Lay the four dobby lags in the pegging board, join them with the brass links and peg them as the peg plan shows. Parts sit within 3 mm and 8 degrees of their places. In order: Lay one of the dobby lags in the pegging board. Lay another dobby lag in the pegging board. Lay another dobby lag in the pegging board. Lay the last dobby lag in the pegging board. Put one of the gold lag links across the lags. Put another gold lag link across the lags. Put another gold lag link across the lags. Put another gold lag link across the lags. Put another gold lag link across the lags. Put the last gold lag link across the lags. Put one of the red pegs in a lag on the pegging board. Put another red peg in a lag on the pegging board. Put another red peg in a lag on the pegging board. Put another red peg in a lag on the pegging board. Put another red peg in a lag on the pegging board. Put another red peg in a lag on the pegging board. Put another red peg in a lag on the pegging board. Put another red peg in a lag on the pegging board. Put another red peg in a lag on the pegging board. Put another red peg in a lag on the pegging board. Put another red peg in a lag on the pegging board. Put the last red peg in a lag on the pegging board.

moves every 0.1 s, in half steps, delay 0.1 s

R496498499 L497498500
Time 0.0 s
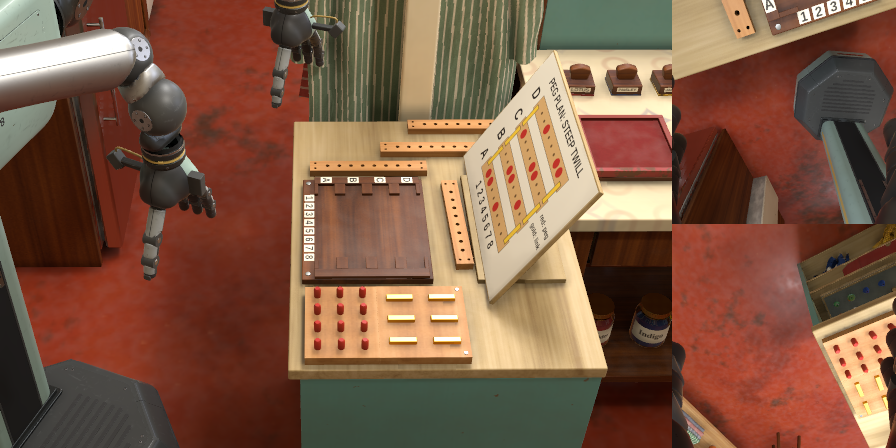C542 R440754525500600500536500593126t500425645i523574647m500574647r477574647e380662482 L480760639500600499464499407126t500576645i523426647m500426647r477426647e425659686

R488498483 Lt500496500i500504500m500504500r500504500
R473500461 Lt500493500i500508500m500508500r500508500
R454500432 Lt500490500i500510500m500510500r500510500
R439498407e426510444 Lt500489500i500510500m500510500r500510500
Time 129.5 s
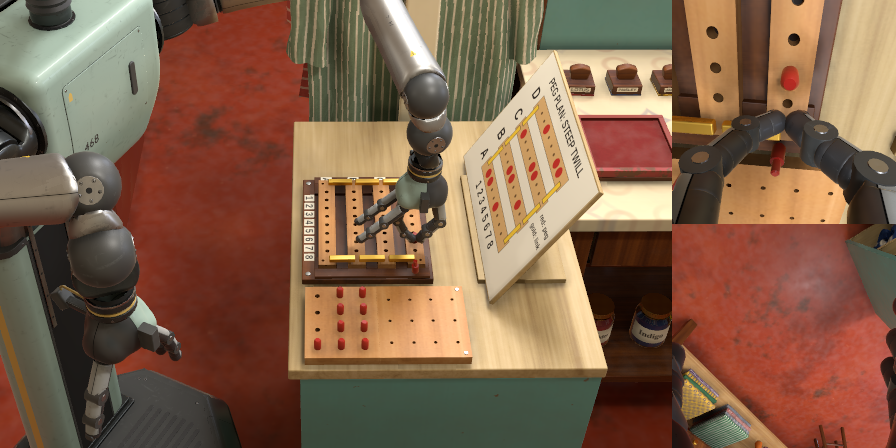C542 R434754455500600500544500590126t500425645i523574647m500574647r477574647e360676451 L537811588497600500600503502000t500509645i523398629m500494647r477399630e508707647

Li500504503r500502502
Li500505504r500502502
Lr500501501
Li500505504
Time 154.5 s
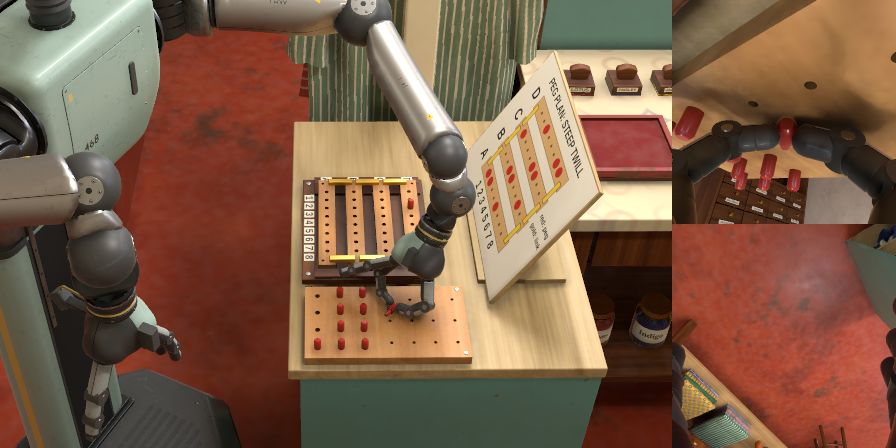C542 R434754455500600500544500590126t500425645i523574647m500574647r477574647e360676451 L526822553460587471576513436006t500514629i523400632m500490631r477398630e510720626

L499490501t500496498i500505504m500506497r500506505
L499484501i500504503m500505498r500506504
L499482501t500496499m500504498e498486496
L497480503t500497499i500503502m500504498r500499499
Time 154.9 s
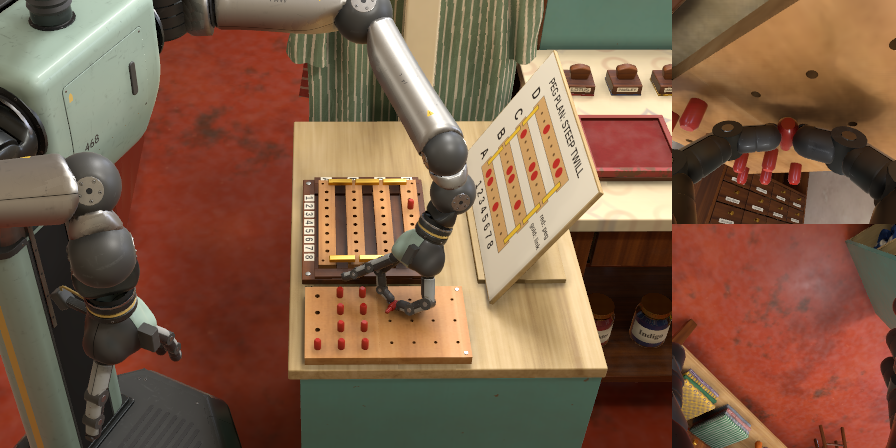C542 R434754455500600500544500590126t500425645i523574647m500574647r477574647e360676451 L526820553460587471576513436006t500514629i523406636m500490631r477409639e510718627

L496472502i500502501r500496497
L499468501
L499468501i500501501r500495496
L500476503
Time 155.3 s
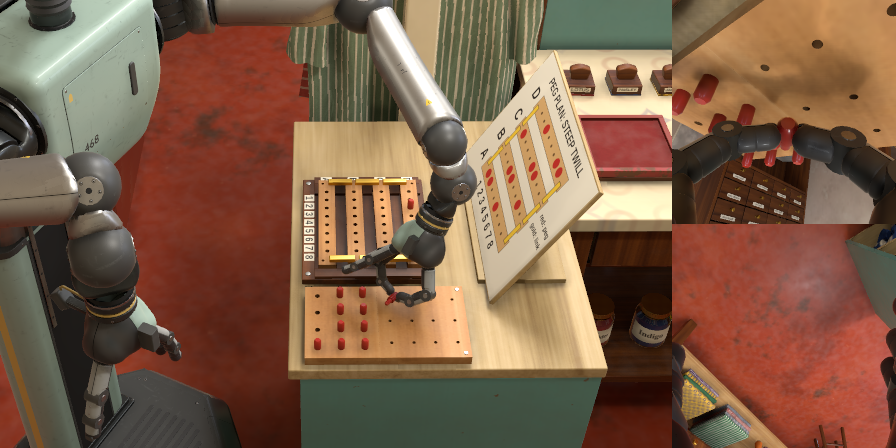C542 R434754455500600500544500590126t500425645i523574647m500574647r477574647e360676451 L525813553460587471576513436006t500514629i523408637m500490631r477409638e510714629

L500488503
Li500499499r500495497
hold
hold
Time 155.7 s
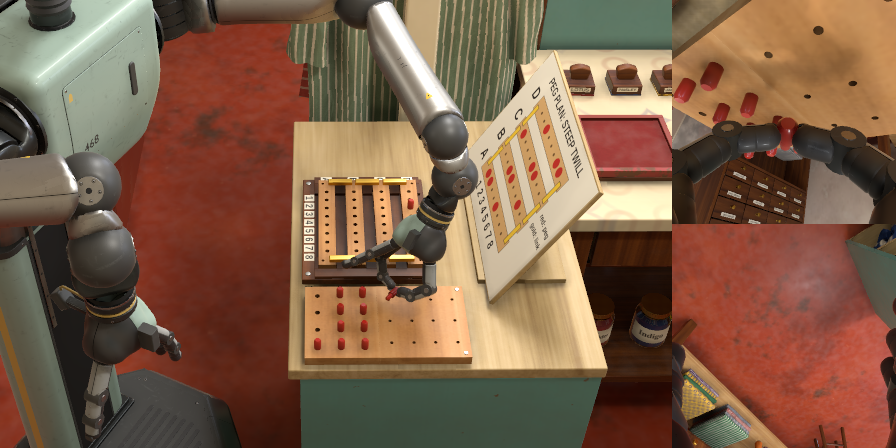C542 R434754455500600500544500590126t500425645i523574647m500574647r477574647e360676451 L525812553460587471576513436006t500514629i523408637m500490631r477406637e510713629

L496478504501498499500i500501500r500499499
L495460509503498497500i500502501r500502501
L494466521508496491500
L490482534517494485500t500498499r500503502
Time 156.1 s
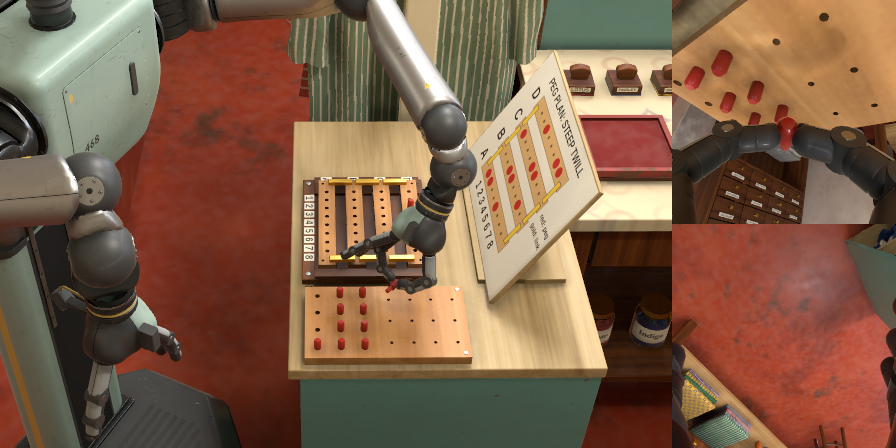C542 R434754455500600500544500590126t500425645i523574647m500574647r477574647e360676451 L525807555464589473577513438006t500514629i523409638m500490631r477407637e509709632

L487492543521492484500m500503498
L484496546522492482500i500499500r500501500
L486498547523492481500i500499499r500499500
L484498549526492481500i500498499m500503499r500498499
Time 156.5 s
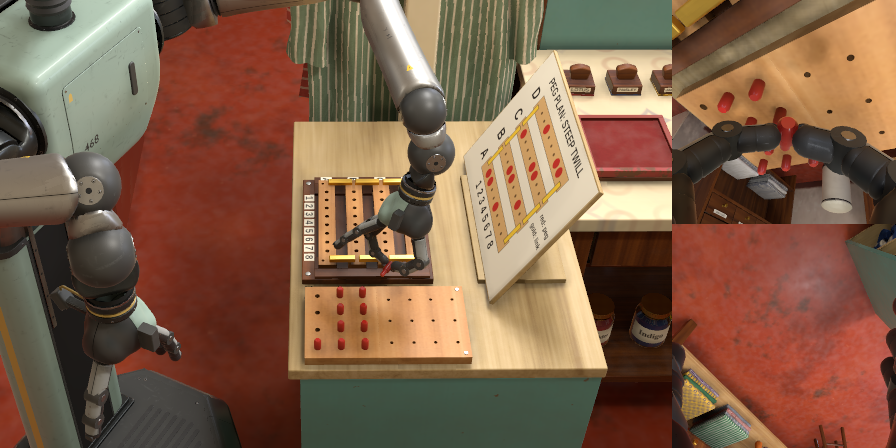C542 R434754455500600500544500590126t500425645i523574647m500574647r477574647e360676451 L522806565478596486583512445006t500514629i523408637m500490631r477408637e509703636

L484498549526492481500
L486498547525492482500i500498499r500497497
L487498546526492484500r500495496e497478480
L486500547526492484500i500499499e496480472
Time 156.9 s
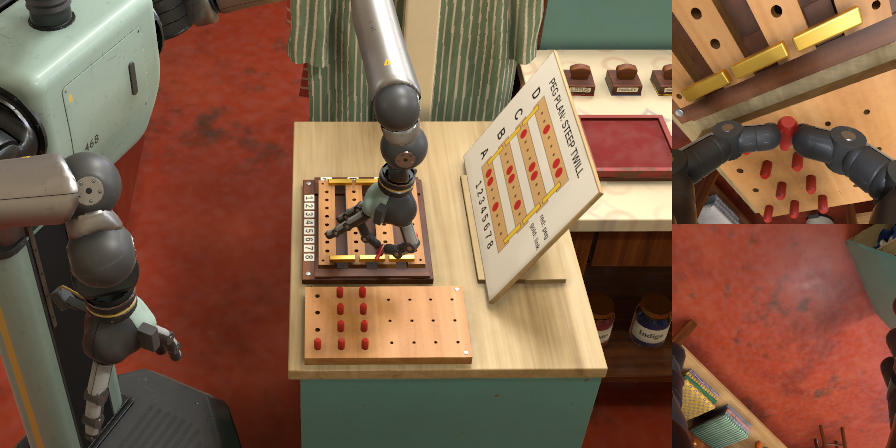C542 R434754455500600500544500590126t500425645i523574647m500574647r477574647e360676451 L520806575491599505588510453006t500514629i523406636m500491631r477408638e508698635

L486498547526492484500i500498498
L486498547526492484500
L486498547526492484500i500500499
L484500546528492485500
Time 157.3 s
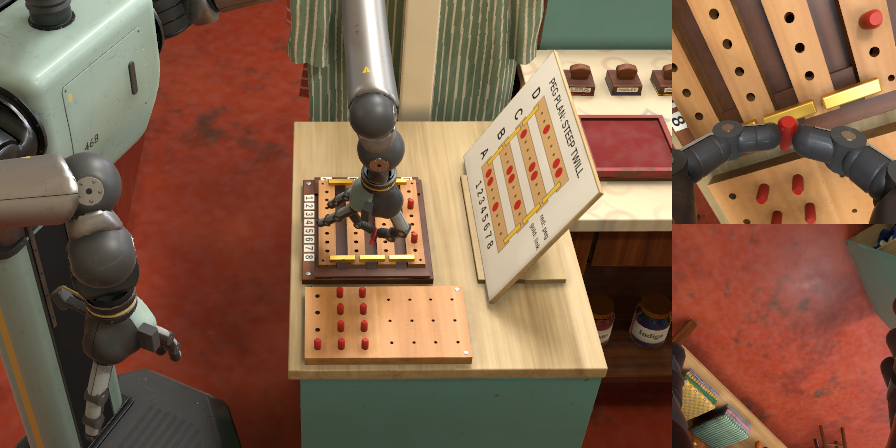C542 R434754455500600500544500590126t500425645i523574647m500574647r477574647e361676451 L517806586502597524592508460006t500514629i523405635m500491631r477404635e507696629

L486500547526492486500e491486448
L486500547526492486500e487478441
L487498546528492485500e487484438
L486500547529494486500e485492434
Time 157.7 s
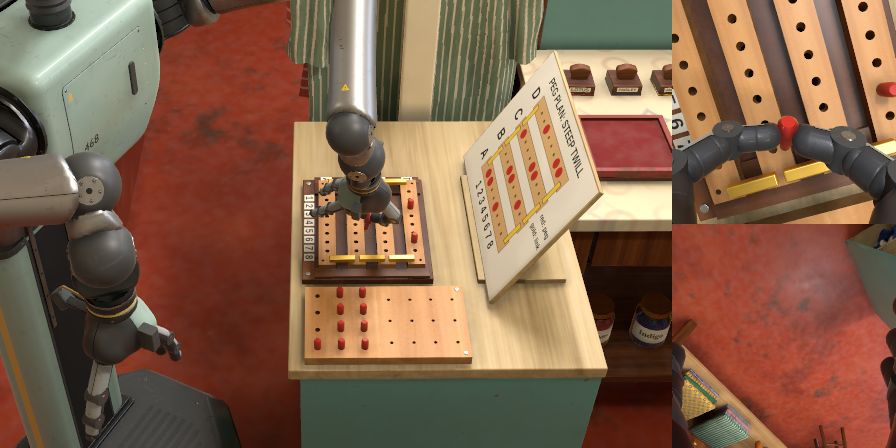C542 R434754455500600500544500590126t500425645i523574647m500574647r477574647e361676451 L514806596510589544594505468006t500514629i523406635m500491631r477404635e505692618

L487500548528494488500e485502437
L487500548528492488500e485506440
L486500547528492488500e483508437
L489502544527494489500e480512434
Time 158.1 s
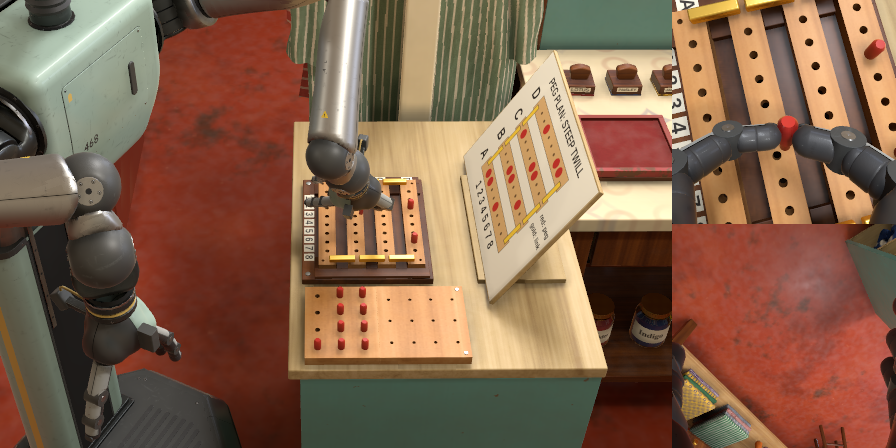C542 R434754455500600500544500590126t500425645i523574647m500574647r477574647e361676451 L511806606515577562596503474006t500514629i523406635m500491631r477404635e502692605

L490508537522496494500e490526455
L492518529517496494500e501542473
L496530519510498495500e505546483
L499532510504500498500e507540493
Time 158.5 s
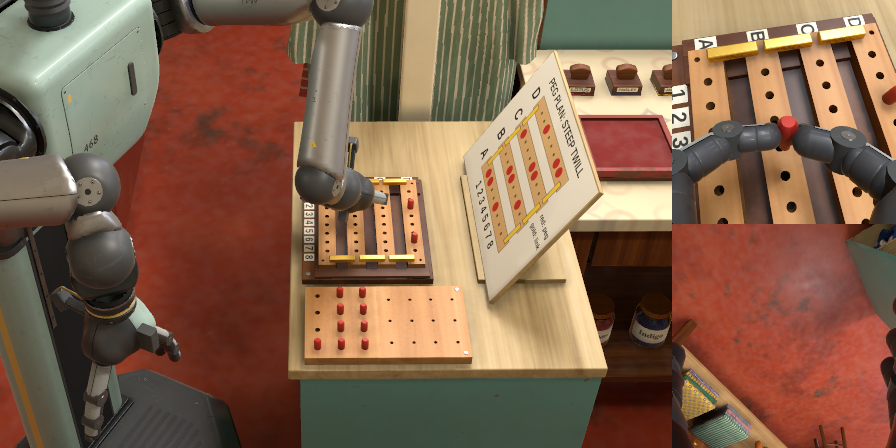C542 R434754455500600500544500590126t500425645i523574647m500574647r477574647e361676451 L510810612516567572597501477006t500514629i523406635m500491631r477404635e501699598

L499522504
hold
hold
hold
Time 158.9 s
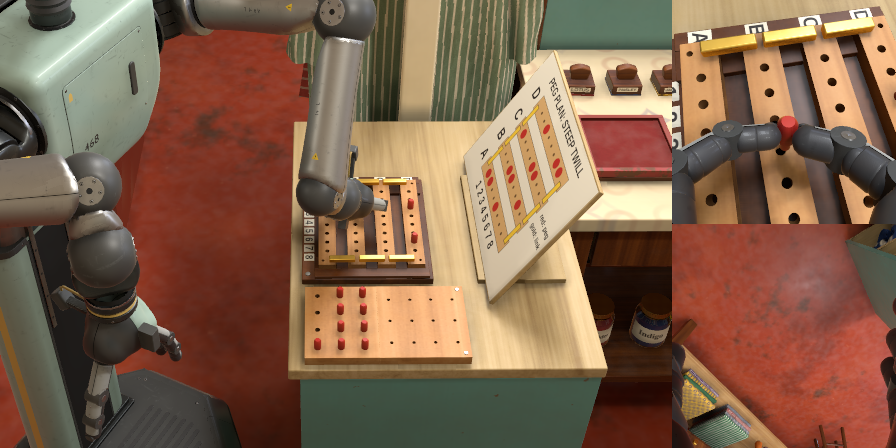C542 R434754455500600500544500590126t500425645i523574647m500574647r477574647e360676451 L510813613516567573597502476006t500514629i523406635m500491631r477404635e501703598

L497504503
L497508503
L497508503
L497508503
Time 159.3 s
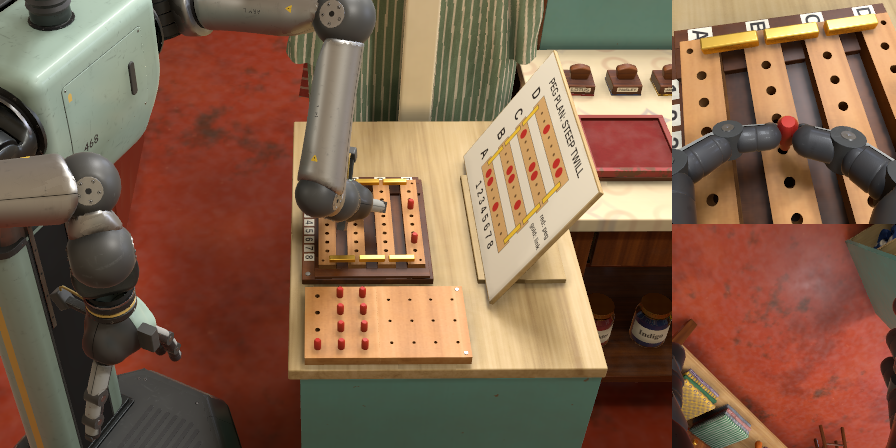C542 R434754455500600500544500590126t500425645i523574647m500574647r477574647e361676451 L510814613516567573597502476006t500514629i523406635m500491631r477404635e501704598

hold
hold
hold
L499502501
L499504501
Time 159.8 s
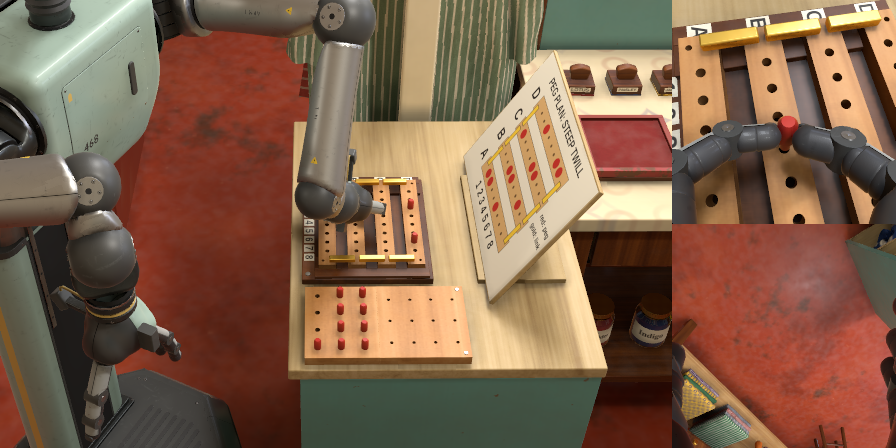C542 R434754455500600500544500590126t500425645i523574647m500574647r477574647e361676451 L510815613516567573597502476006t500514629i523406635m500491631r477404635e502704597

L499504504
L499504504497500500500
L499506504
hold
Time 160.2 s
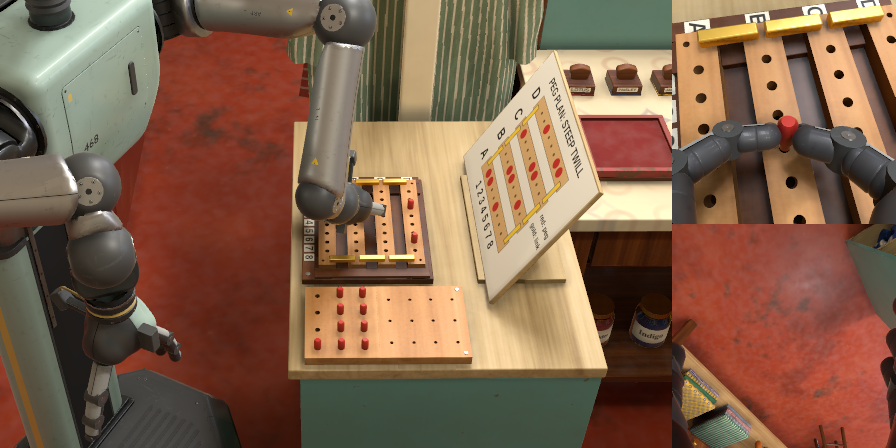C542 R434754455500600500544500590126t500425645i523574647m500574647r477574647e361676451 L510816613516568572597501476006t500514629i523406635m500491631r477404635e502705598

L499502501
hold
hold
hold
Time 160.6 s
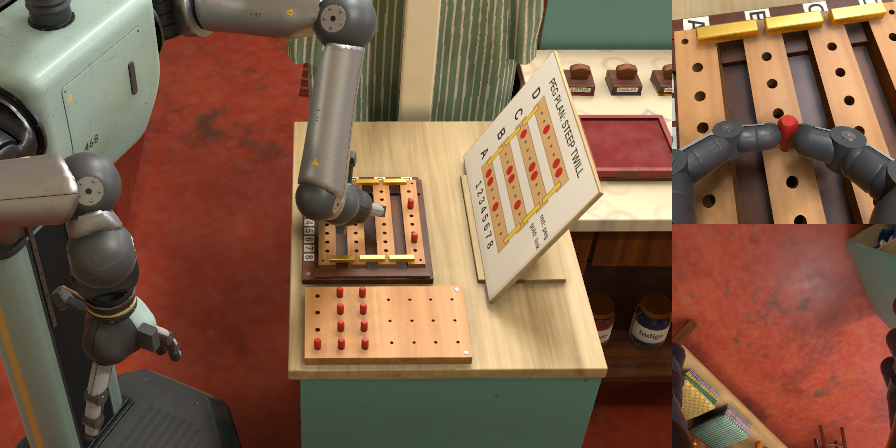C542 R434754455500600500544500590126t500425645i523574647m500574647r477574647e361676451 L509817613516568572597501476006t500514629i523406635m500491631r477404635e502705598

L499500501
L499500499
L498500496
L498502496
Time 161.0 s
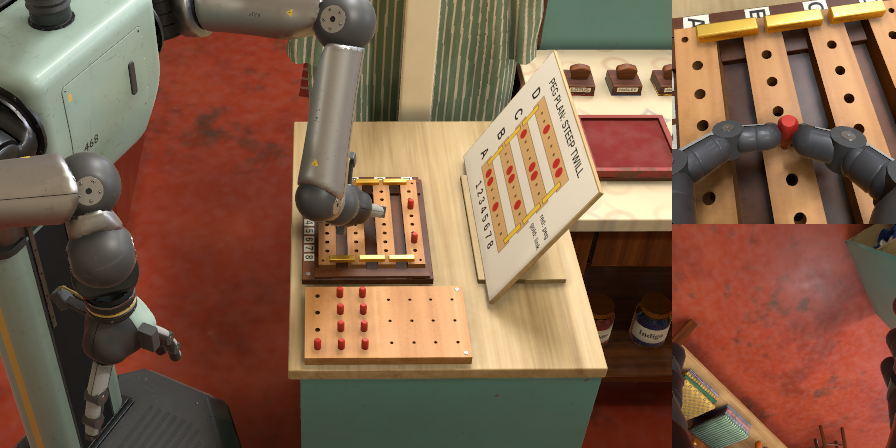C542 R434754455500600500544500590126t500425645i523574647m500574647r477574647e361676451 L509817612516568572597501476006t500514629i523406635m500491631r477404635e502706597

L497502497
L499502499
L499504501
hold
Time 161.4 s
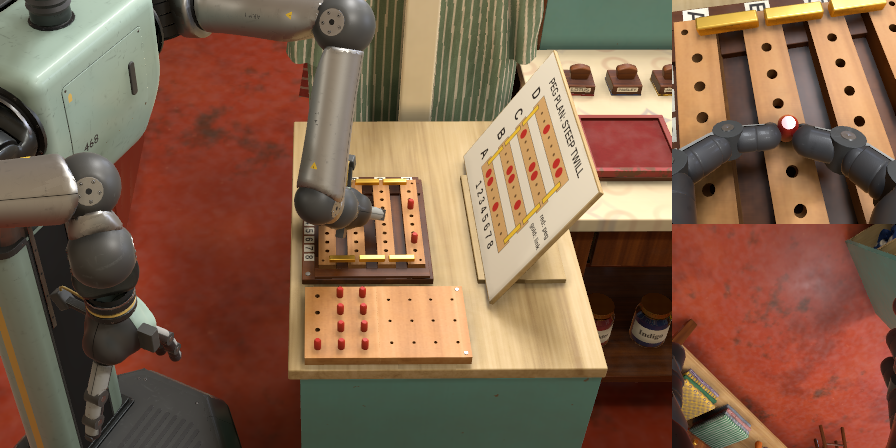C542 R434754455500600500544500590126t500425645i523574647m500574647r477574647e361676451 L509818611516568572597501476006t500514629i523406635m500491631r477404635e501706596

L500502503
hold
hold
hold
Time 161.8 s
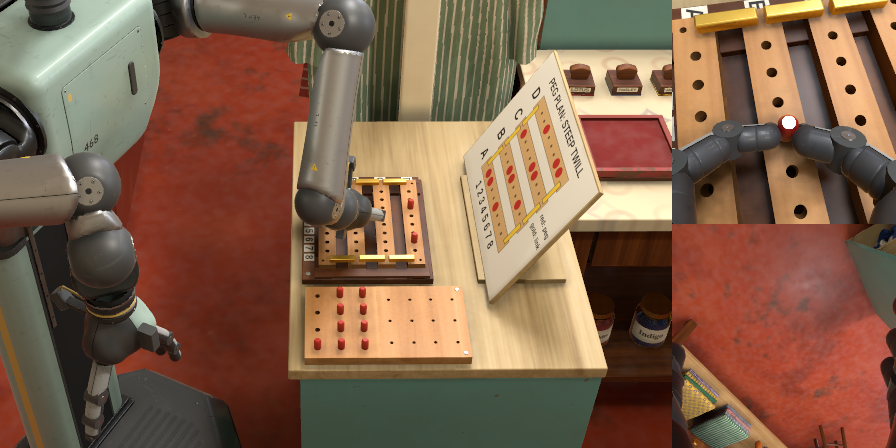C542 R434754455500600500544500590126t500425645i523574647m500574647r477574647e361676451 L509818611516568572597501476006t500514629i523406635m500491631r477404635e501707596

hold
hold
L499500504
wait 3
Lt500499500m500502499r500499499
Lt500499500m500501500r500499500
Lt500501500m500499500
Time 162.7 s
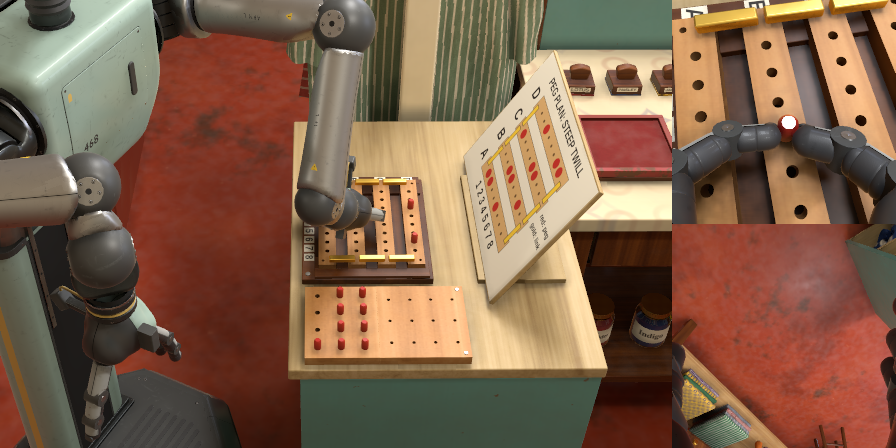C542 R434754455500600500544500590126t500425645i523574647m500574647r477574647e361676451 L509818611516568572597501476006t500514629i523406635m500491631r477405636e501707596

Lr500499499
Lt500502500m500498500r500499500
Lt500502500m500498500
Lt500506500m500494500
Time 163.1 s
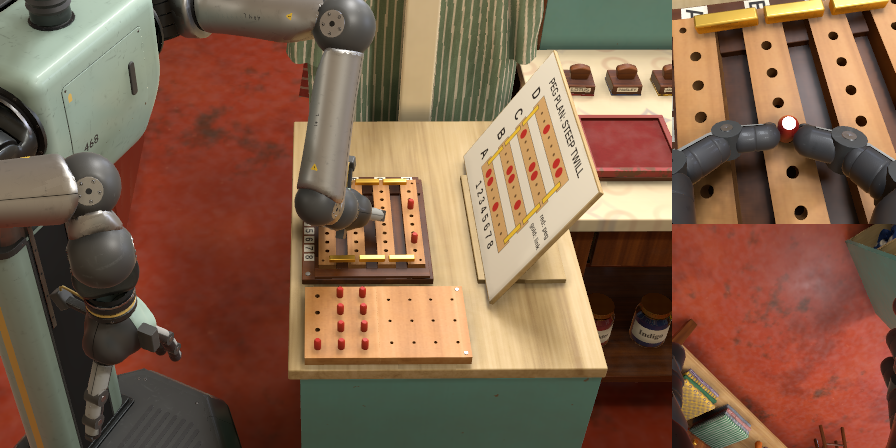C542 R434754455500600500544500590126t500425645i523574647m500574647r477574647e361676451 L509818611516568572597501476008t500515629i523406635m500489631r477403634e501707597

Lt500508500i500496497m500491500r500497498
Li500495497m500491500r500495496
Lt500504500
Li500496497r500495496
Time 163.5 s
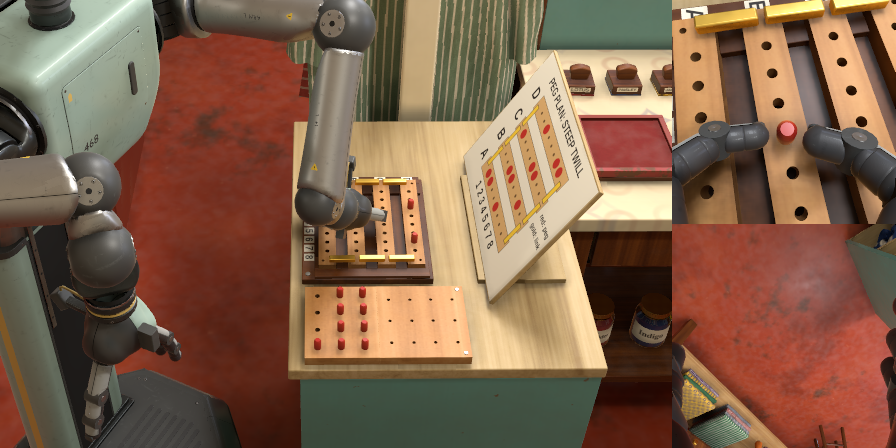C542 R434754455500600500544500590126t500425645i523574647m500574647r477574647e361676451 L509818611516568572597501476023t500522629i523402632m500481631r477401633e502707597

Li500497497
hold
Li500498498r500498498
hold
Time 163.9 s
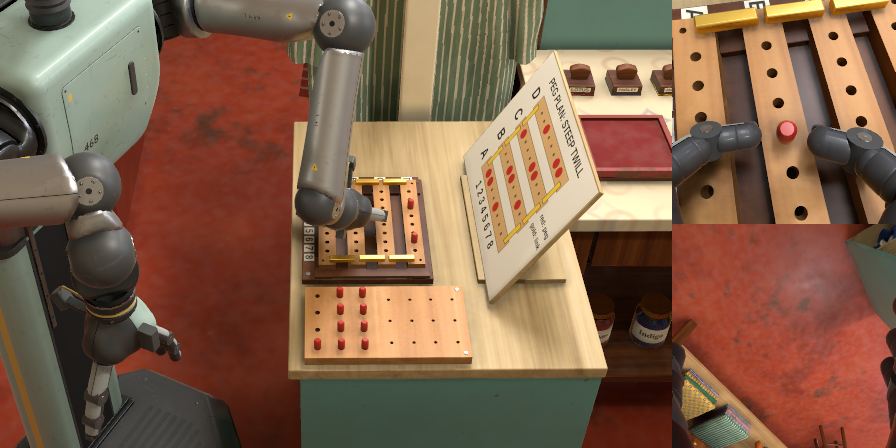C542 R434754455500600500544500590126t500425645i523574647m500574647r477574647e361676451 L509818611516568572597501476026t500523629i523398629m500479631r477399631e501707597

Lr500498498
Lr500497497
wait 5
L499486501
L499464501
L500450503e492456500
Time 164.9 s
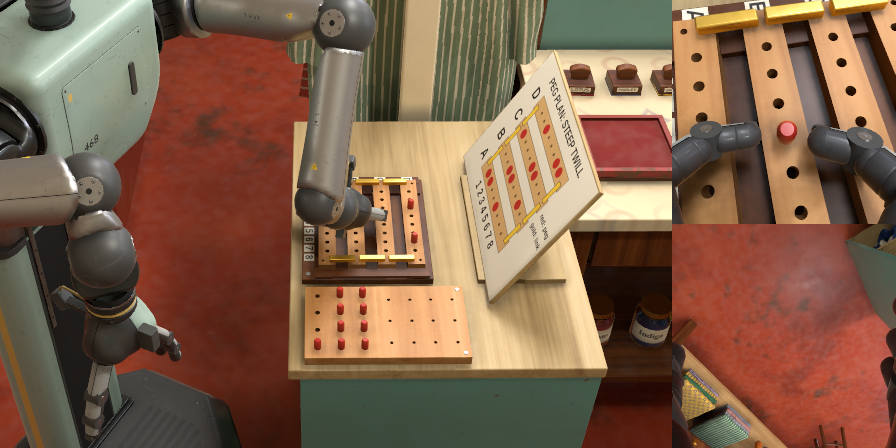C542 R434754455500600500544500590126t500425645i523574647m500574647r477574647e361676451 L509816611516568572597501476026t500523629i523398629m500479631r477399631e501704597

L499448504e490452502
L497462503e493470502
hold
L500496503
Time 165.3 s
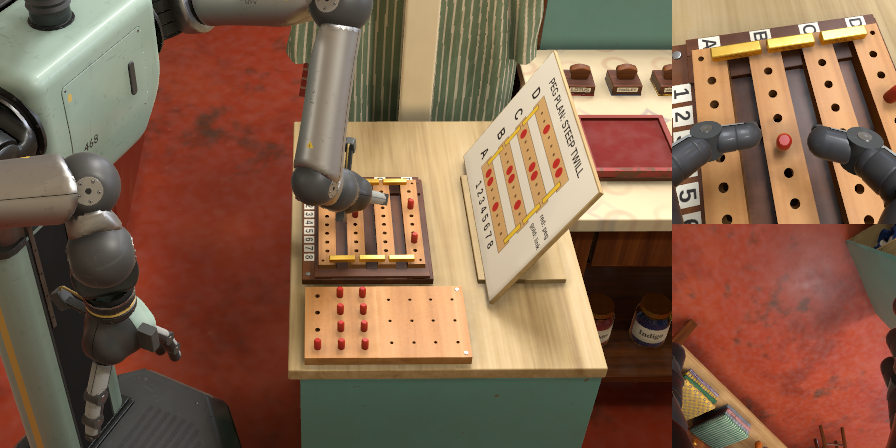C542 R434754455500600500544500590126t500425645i523574647m500574647r477574647e361676451 L509807611517568572597501476026t500523629i523398629m500479631r477399631e500696598

hold
hold
Lt500502502m500498502
Lt500512511m500487510
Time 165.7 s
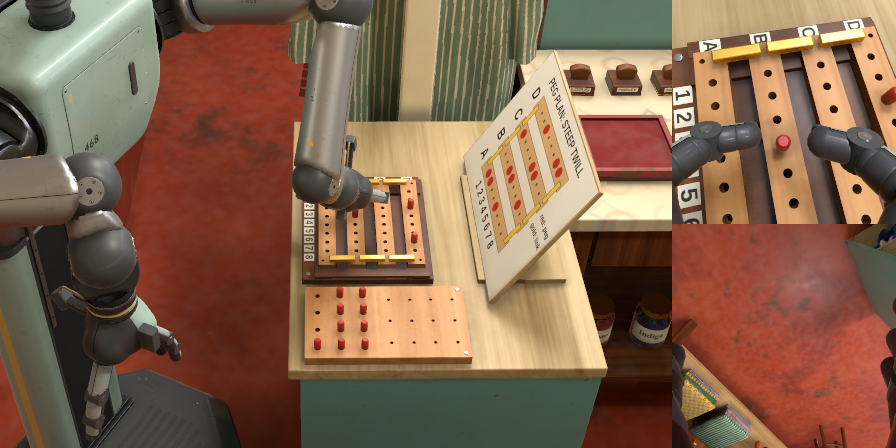C542 R434754455500600500544500590126t500425645i523574647m500574647r477574647e361676451 L509807611516568572597501476027t500523629i523398629m500479631r477399631e500696598

Lt500529517m500468516
Lt500542515m500459514
Lt500541507m500463507
Lm500477500
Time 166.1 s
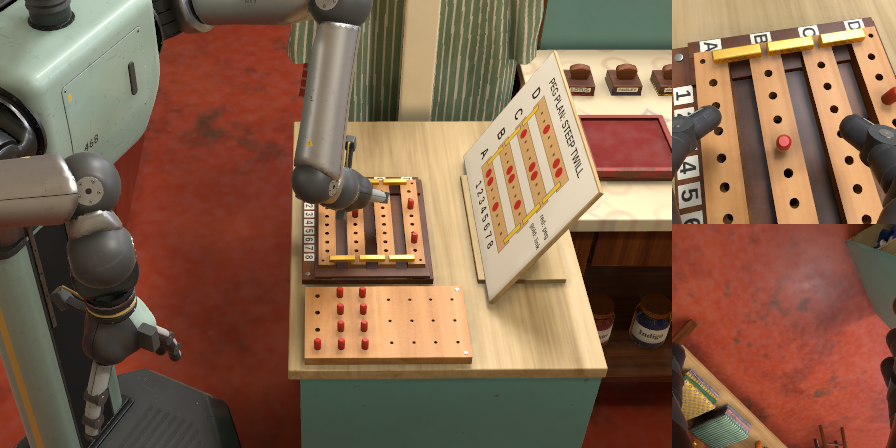C542 R434754455500600500544500590126t500425645i523574647m500574647r477574647e361676451 L509807611516568572597501476103t500560648i523398629m500439648r477399631e500696598

Lt500516497m500487498
hold
hold
L495500487496498502500t500498500m500504500r500498498e493494487
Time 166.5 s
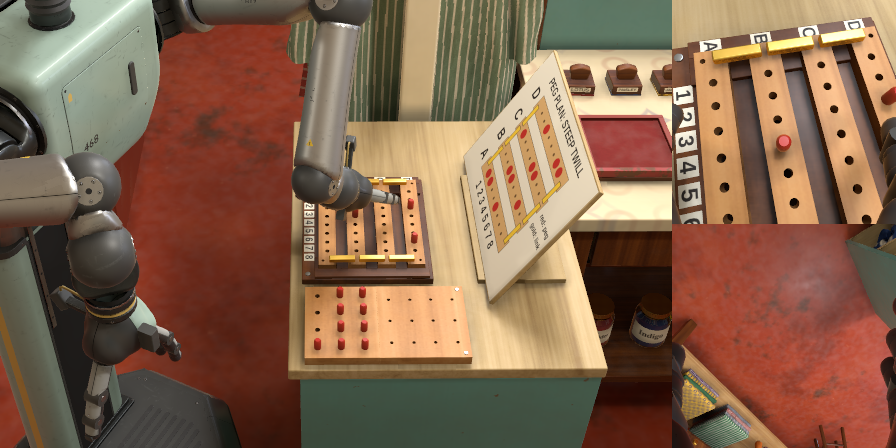C542 R434754455500600500544500590126t500425645i523574647m500574647r477574647e361676451 L509807611516568572597501476126t500575645i523398629m500427647r477399631e500696598

L493500472492496503500t500494500m500508500e487484482
L492498465490496502500t500490500m500511500
L490498461487496502500t500489499m500510499
L490498461486496503500t500490499m500510499
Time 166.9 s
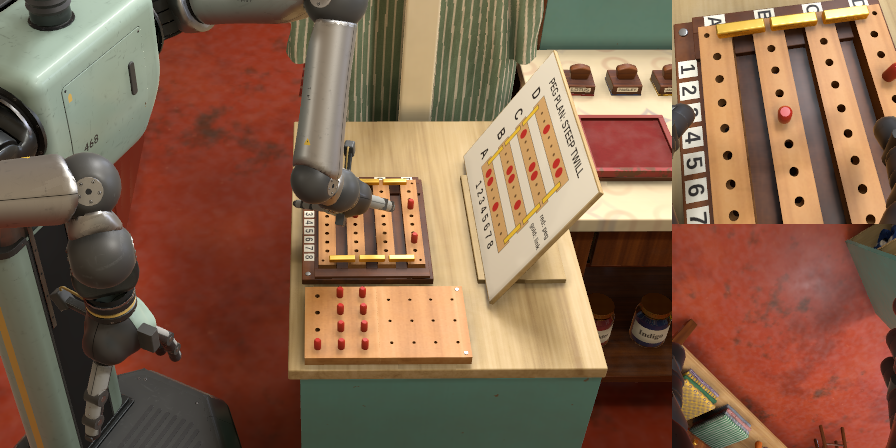C542 R434754455500600500544500590126t500425645i523574647m500574647r477574647e361676451 L508807603513573567598502479110t500566645i523398629m500438647r477400632e498693596

L490498461486496503500t500492500m500511500
L490498461486494503500t500494500m500511500
L490500461487494502500t500494500m500512500
L490500461487496502500t500493500m500512500
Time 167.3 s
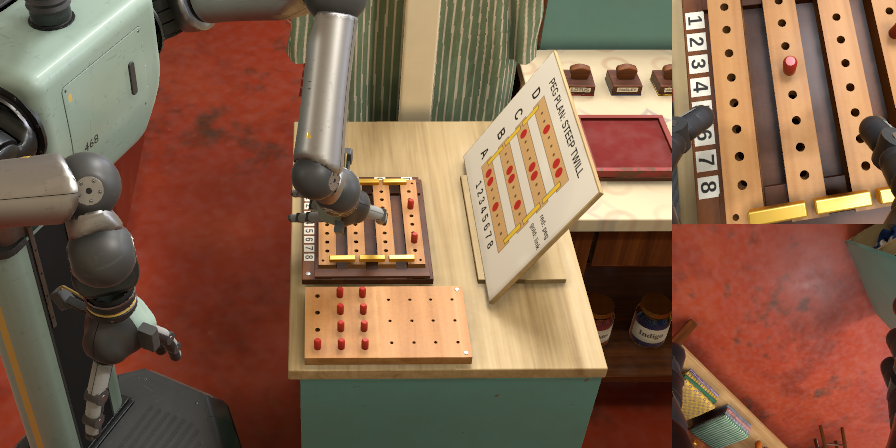C542 R434754455500600500544500590126t500425645i523574647m500574647r477574647e361676451 L506807594509579560598502483089t500558645i523398629m500451647r477400632e498692597

L489500459486496503500t500492500m500512500
L490498461486496503500t500492499m500512500
L490498461487496502500t500491500m500512500
L492498462487496502500t500491500m500512500
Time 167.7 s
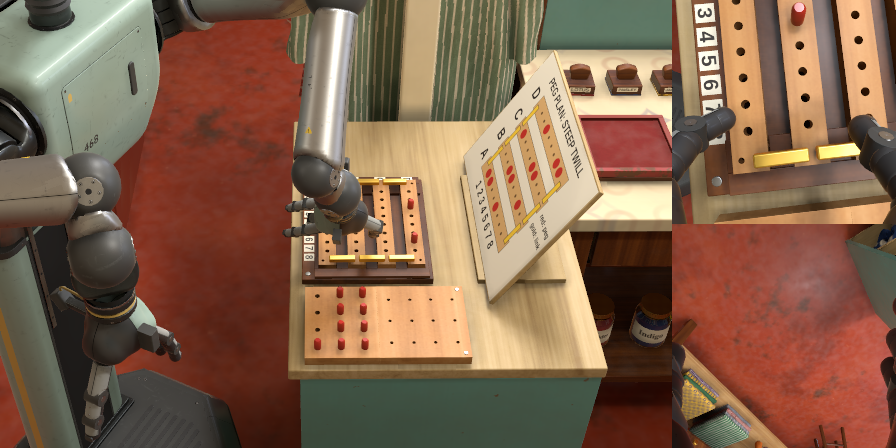C542 R434754455500600500544500590126t500425645i523574647m500574647r477574647e361676451 L504807584506585552599502485067t500550645i523398629m500464647r477400632e498692597

L490500461486496503500t500490500m500512500
L490500461486496503500t500491500m500512500e499498499
L489500462487496502500t500491500m500506500e497498494
L489498462487496502500t500490500m500505500
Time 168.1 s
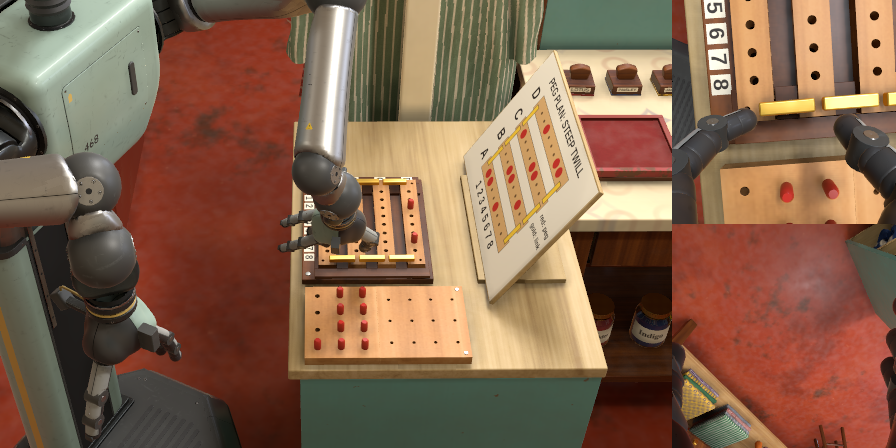C542 R434754455500600500544500590126t500425645i523574647m500574647r477574647e361676451 L502807575503590544599502488045t500540645i523398629m500477647r477400632e498691597

L489500462487496502500t500489500m500504500e507512507
L490500461487494502500t500488500m500503500
L490500461487494502500t500488500
L490500461486496500500t500498499m500503499
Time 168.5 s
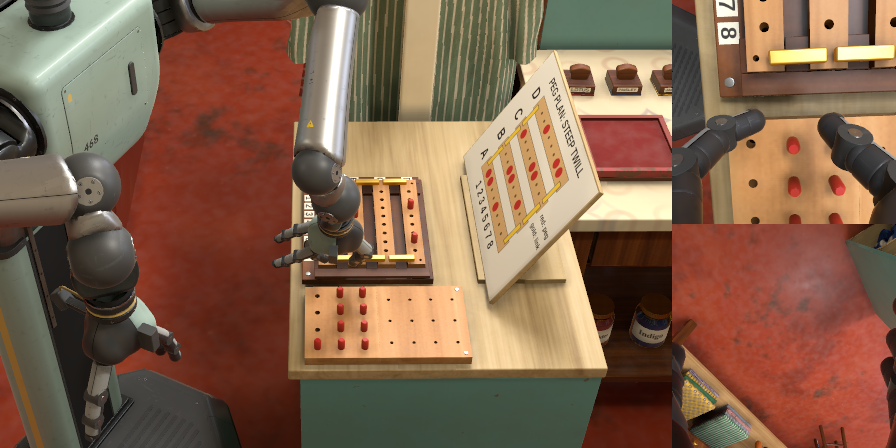C542 R434754455500600500544500590126t500425645i523574647m500574647r477574647e361676451 L500807565500593536600503492030t500528645i523398629m500481647r477400632e499693598

L489498462486496500500t500499499i500501502m500504499r500499499
L489498462486496500500t500497500i500499500m500500501r500497497
L490500461487496502500t500495500m500499500
L490500461487496502500t500496500
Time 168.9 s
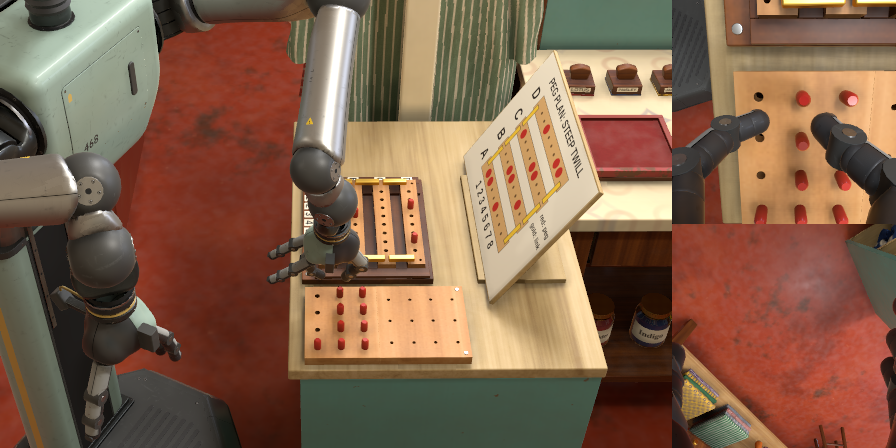C542 R434754455500600500544500590126t500425645i523574647m500574647r477574647e361676451 L498807556499597526600503495025t500525645i523397629m500482647r477401632e499694598

L490498461486496500500t500499500
L489500462486496500500t500499499i500502501m500503499r500498498
L489500462486496500500t500499500i500500499m500499500r500497497
L490500461486496500500i500500499m500501500
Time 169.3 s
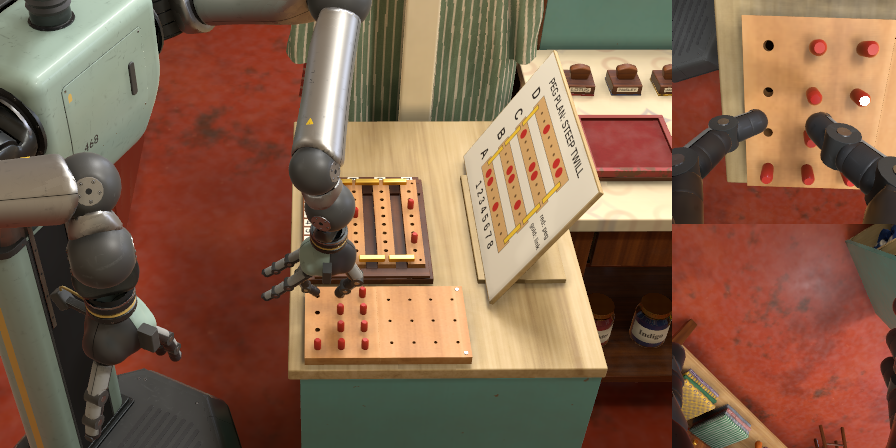C542 R434754455500600500544500590126t500425645i523574647m500574647r477574647e361676451 L496807546498599516600503498022t500523644i523400632m500483646r477401633e500696598

L492498462486496500500t500498500i500499499m500501500r500498498
L490500461486496500500i500499499r500499499
L489502462487496502500i500499499m500502500r500499499e498506493
L488508464487496502500i500495496m500498501r500495495
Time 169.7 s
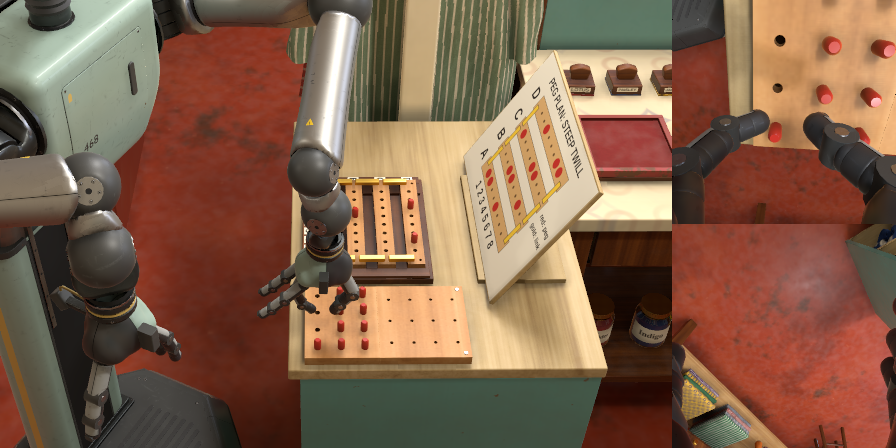C542 R434754455500600500544500590126t500425645i523574647m500574647r477574647e361676451 L494808537496600506600504500020t500521644i523403634m500483646r477403634e500697597

L492516468489496500500
L494526478492498500500i500493494
L495528490i500496496
L497518497496500499500i500498498
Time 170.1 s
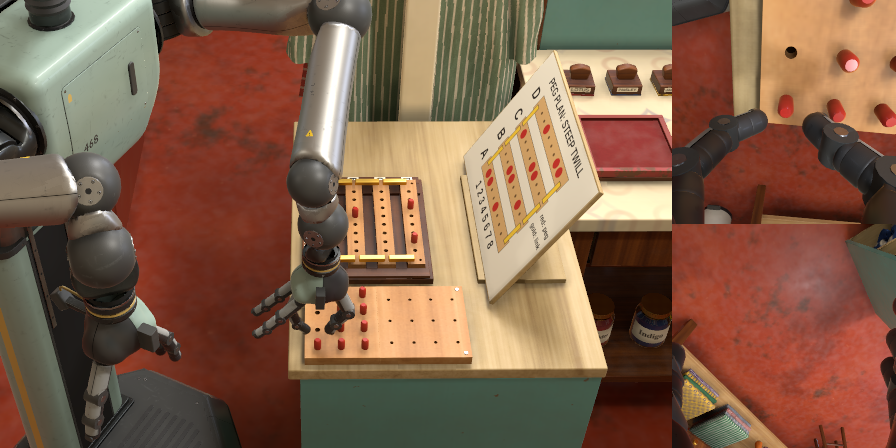C542 R434754455500600500544500590126t500425645i523574647m500574647r477574647e361676451 L492813531496600501600504502022t500521644i523398629m500481647r477402633e500702595

hold
hold
L499498504
L500500503
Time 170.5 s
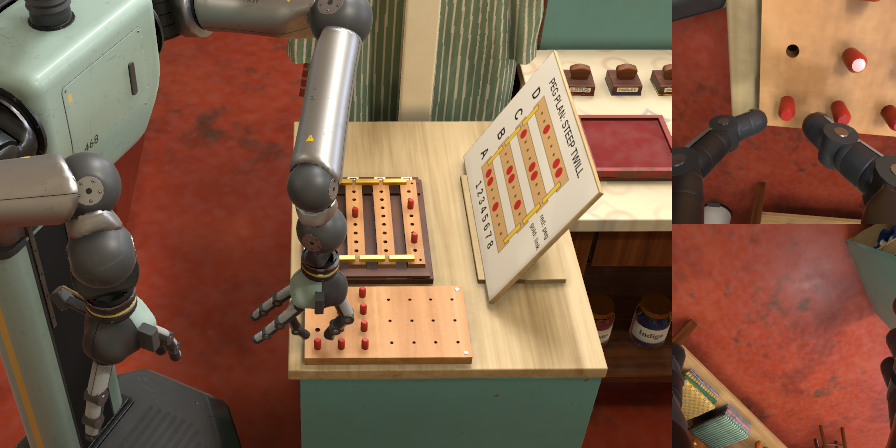C542 R434754455500600500544500590126t500425645i523574647m500574647r477574647e361676451 L492814531497600499600503502022t500521644i523397629m500481647r477402633e500702595

L500506503
L499514501m500502500
L497518503t500496501m500505500
L497518503
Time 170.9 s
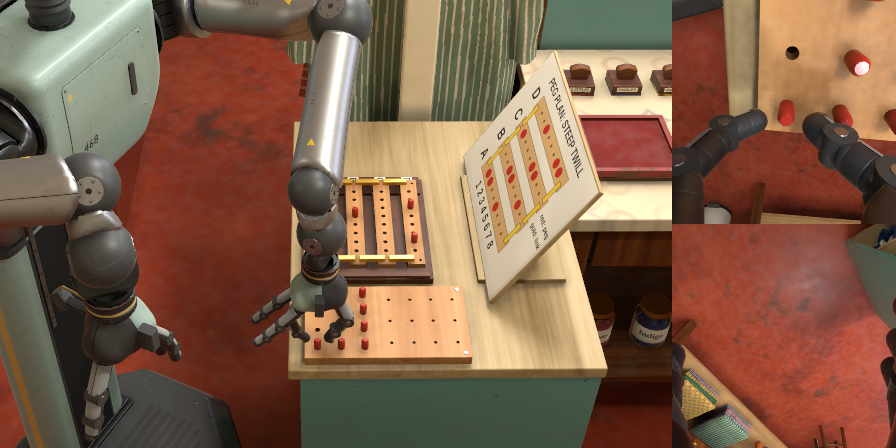C542 R434754455500600500544500590126t500425645i523574647m500574647r477574647e361676451 L492817531497600499600503502020t500521645i523397629m500483647r477402633e500704595

L500510503t500496500m500505500
L500502503t500495500m500505500
Lt500494500m500505500
Lm500505500
